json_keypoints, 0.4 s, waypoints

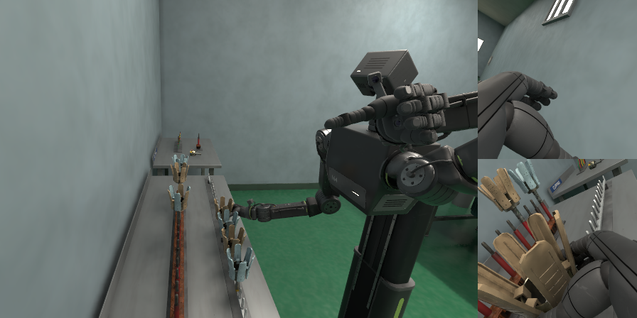R 438 -419 121, 94 1 -33, -1 -100 -4, 66, tips 12 0 105, 18 78 107, 3 78 106, -10 78 102, -23 77 91. L 448 420 731, 98 16 -15, 9 -91 -40, 81, tips 13 10 103, 18 -89 104, 3 -90 105, -11 -90 102, -24 -88 86. Base. Camera 635 658 757, -21 -93 -31, -98 20 7
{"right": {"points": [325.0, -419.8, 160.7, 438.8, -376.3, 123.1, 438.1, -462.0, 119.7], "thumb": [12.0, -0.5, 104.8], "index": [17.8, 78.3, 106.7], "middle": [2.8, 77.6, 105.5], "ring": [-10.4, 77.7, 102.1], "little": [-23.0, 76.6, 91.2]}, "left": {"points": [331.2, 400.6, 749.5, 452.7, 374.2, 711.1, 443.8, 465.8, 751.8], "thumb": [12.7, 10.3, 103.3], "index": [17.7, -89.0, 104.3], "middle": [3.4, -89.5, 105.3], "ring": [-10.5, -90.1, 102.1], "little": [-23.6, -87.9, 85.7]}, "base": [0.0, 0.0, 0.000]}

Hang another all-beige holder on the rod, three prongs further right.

{"right": {"points": [325.1, -420.3, 157.7, 438.9, -374.0, 120.3, 438.2, -465.1, 116.6], "thumb": [11.8, -2.6, 104.7], "index": [17.9, 81.1, 106.6], "middle": [2.8, 80.8, 105.5], "ring": [-10.4, 80.9, 102.1], "little": [-23.1, 79.7, 89.9]}, "left": {"points": [330.9, 400.9, 749.3, 452.5, 374.5, 711.0, 443.5, 466.1, 751.8]}, "base": [0.1, 0.0, 0.000]}
